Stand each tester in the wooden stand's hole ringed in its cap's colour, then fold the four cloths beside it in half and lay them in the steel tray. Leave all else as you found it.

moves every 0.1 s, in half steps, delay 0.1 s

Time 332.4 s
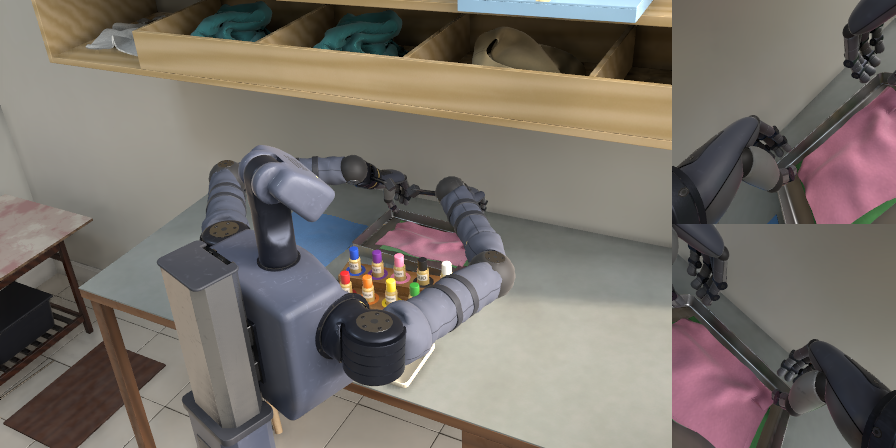C531 R556755667511597520538478590020t515529624i521564625m504564625r487565622l472567609e554720555 L517755694516597516431523432020t515471624i521435626m504436625r488435621l472433609e411712666

R475452467489502510500e512456492 L477452468487498510500
R476454465488504508500 L475454467487498510500
R475460467488506508500 L478460466488498508500
R478462471490506509500 L480462471490498507500
R484470477492504508500 L482470477492498508500
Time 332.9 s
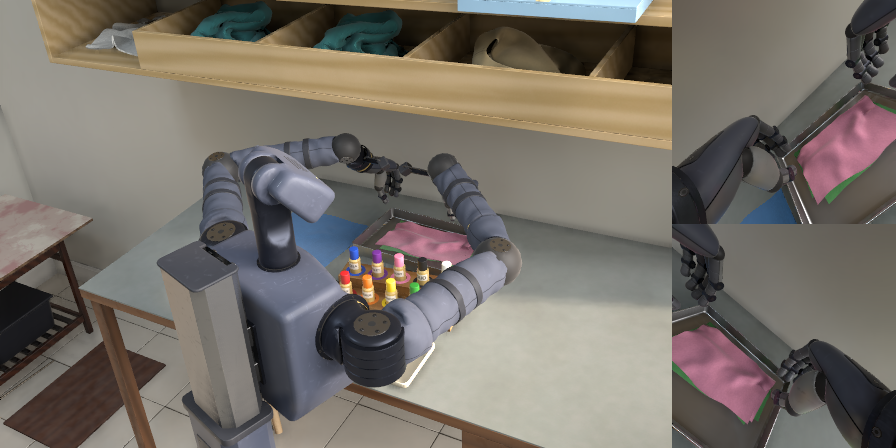C531 R549743657503600509543491590020t515529624i521564625m504564625r487565622l472567609e556712553 L510743685508600505431509429020t515471624i521435626m504436625r488435621l472433609e408706666

R488478482493502506500 L487478481493498506500
R492484488494502504500 L492484488495498502500
R496490494 L496490494
R497496497 L497496497499500502500
R498500499500502500500
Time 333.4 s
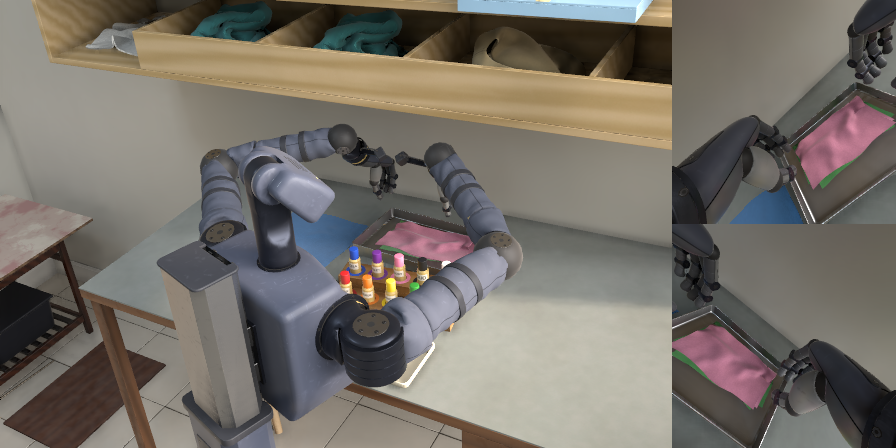C531 R546738653499600504545497589020t515529624i521564625m504564625r487565622l472567609e556708553 L507738681505600501432504427020t515471624i521435626m504436625r488435621l472433609e408704665

R500500500
hold
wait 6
B500500503
B500500511
B500500525
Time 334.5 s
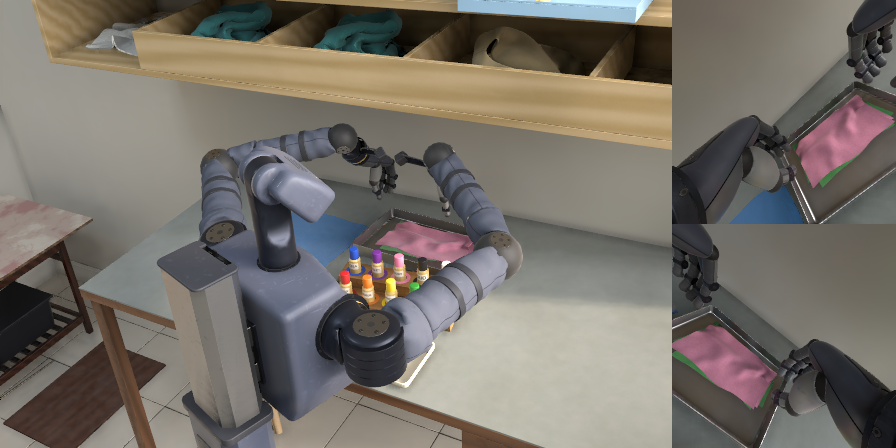C531 R546738654499600504546497589020t515529624i521564625m504564625r487565622l472567609e556708553 L507738681505600500432504427020t515471624i521435626m504436625r488435621l472433609e408704665

R497500501 L497500503 B500500539
R495500502 B500500550
B500500559
R497498501500498500500 L498500499 B500500567
L498498499 B500500571
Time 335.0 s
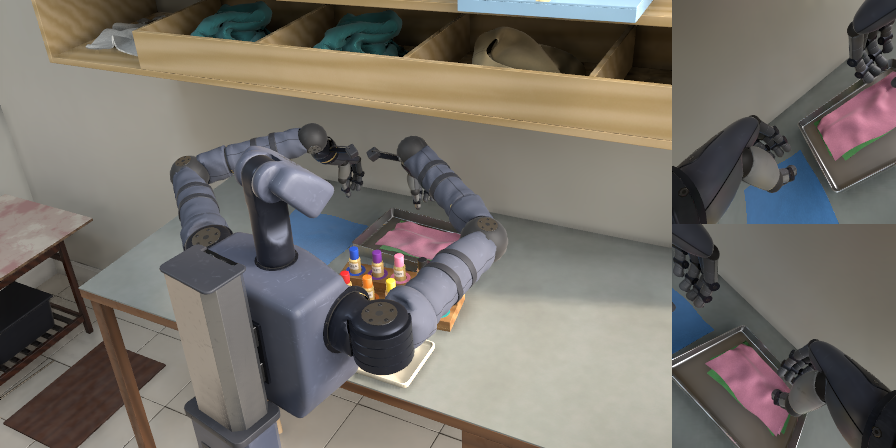C531 R525738668499600504531497595020t515529624i521564625m504564625r487565622l472567609e551708570 L483738689505600501444504417020t515471624i521435626m504436625r488435621l472433609e387704658

B500500573
R498500499 B500500572
B500500569
L501500498 B500500563
B500500555
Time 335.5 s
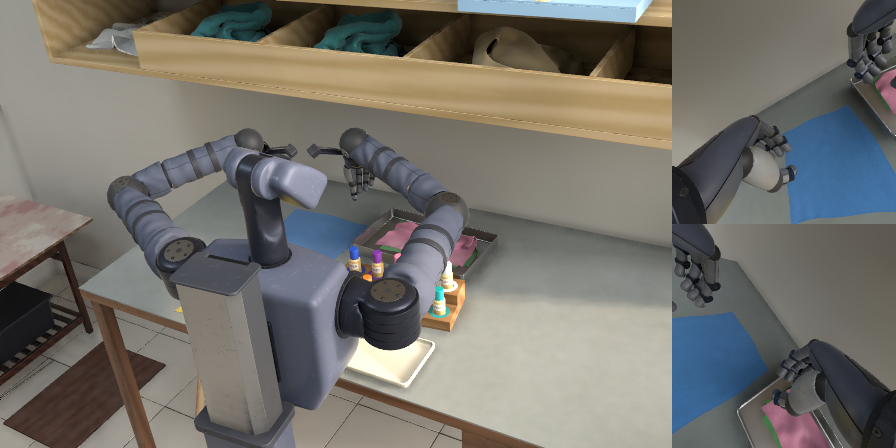C531 R484738685497600503504497600020t515529624i521564625m504564625r487565622l472567609e536708598 L438738693504600502468504405020t515471624i521435626m504436625r488435621l472433609e354704637

R503500499 B500500545
B500500532
R504500500 L504500500 B500500519
hold
R506500501500502500500 L506498501
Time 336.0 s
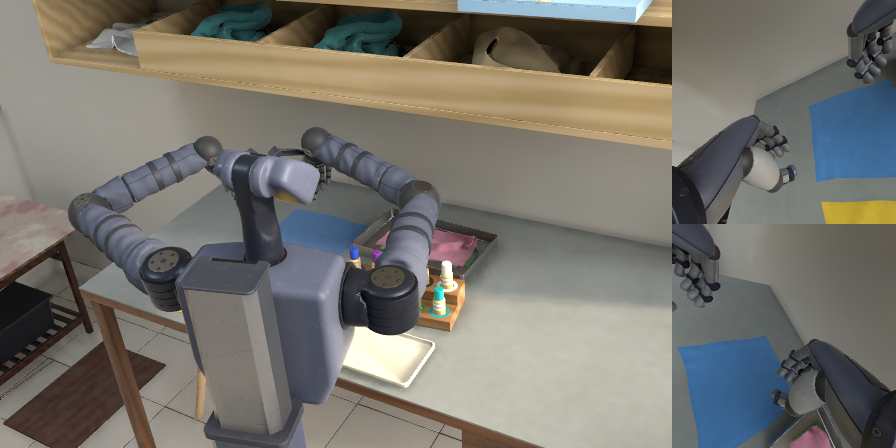C531 R460738689497600503488497599020t515529624i521564625m504564625r487565622l472567609e525708611 L413738690504600503483504401020t515471624i521435626m504436625r488435621l472433609e339704622

hold
R501498498
L498500499
hold
hold
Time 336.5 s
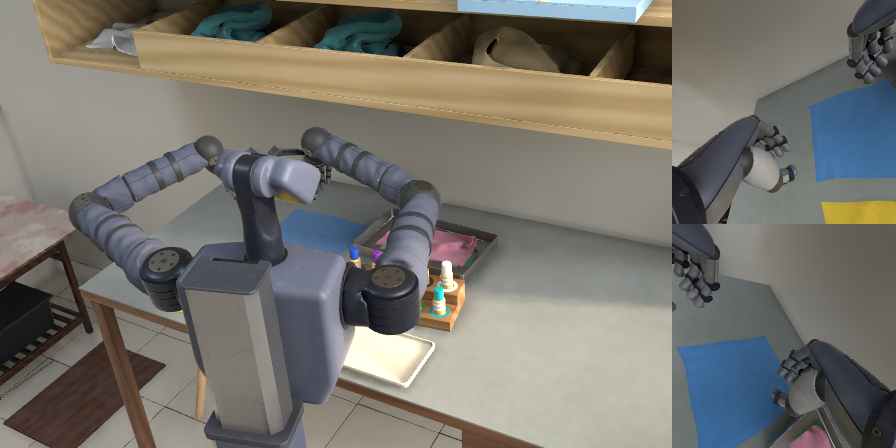C531 R461738689497600503489497599020t515529624i521564625m504564625r487565622l472567609e525708611 L413738690504600503483504401020t515471624i521435626m504436625r488435621l472433609e339704622

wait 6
Lt500502501i500498501m500499500
Lt499511502i501487502m500492501r500506497l501502500
Lt499525502i502474502m501478503r501521482l504514494
Lt500534499i502469499m502467501r502525463l507527476
Lt501531496i502473496m502470499r503518456l506526459
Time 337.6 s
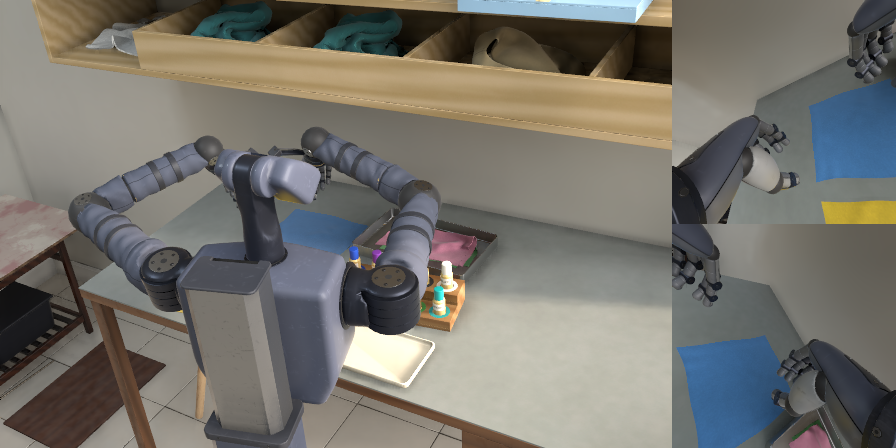C531 R461738689497600503489497599020t515529624i521564625m504564625r487565622l472567609e525708611 L413738690504600503483504401054t514488627i522416628m504421628r487450610l475443605e339704622

Lt501519496i501483496m501479497r501504465l503512462
Li501492498m501490498r500500484
Ll500498491
Lr500500498
Lr500500498l500499497
